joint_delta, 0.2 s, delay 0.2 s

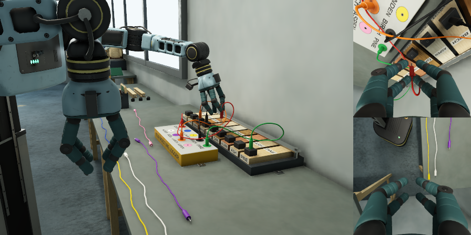R joints 80 75 -75 103 94 -95 3, 442 -364 228, -4 8 -100, 91 42 0, 14, tips 19 -15 131, 19 15 131, -19 15 131, -19 -15 131. L joints 81 56 -90 85 82 -61 -79, 599 295 153, 34 -12 -93, 34 94 0, 14, tips 19 15 131, 19 -15 131, -19 -9 130, -19 9 131. Torso joints 742. Base. Camera 650 -774 419, -18 95 -27, 98 18 -2

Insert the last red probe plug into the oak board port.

R500500500500500500500501t500500501i500500500m500501500r500499500 L476496495493487528503499t500500500i500499500m498509497r498491496 B500500500
